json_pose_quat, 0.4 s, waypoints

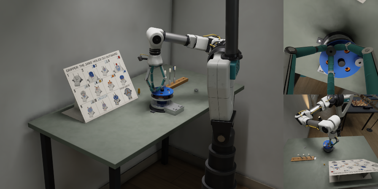R 439 -360 117, 0 0 -100, -46 -89 0, 19, tips 0 -16 198, 14 7 198, -13 8 198. Base. Camera -204 1749 1043, 29 -87 -40, -95 -32 1
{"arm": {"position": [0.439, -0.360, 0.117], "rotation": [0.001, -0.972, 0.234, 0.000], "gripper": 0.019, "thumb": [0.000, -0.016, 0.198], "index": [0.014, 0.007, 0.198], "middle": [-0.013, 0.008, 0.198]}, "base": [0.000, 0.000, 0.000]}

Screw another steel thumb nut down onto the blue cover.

{"arm": {"position": [0.438, -0.361, 0.116], "rotation": [-0.001, -0.738, 0.675, 0.003], "gripper": 0.004, "thumb": [0.000, -0.006, 0.195], "index": [-0.004, 0.001, 0.192], "middle": [0.000, 0.000, 0.193]}}
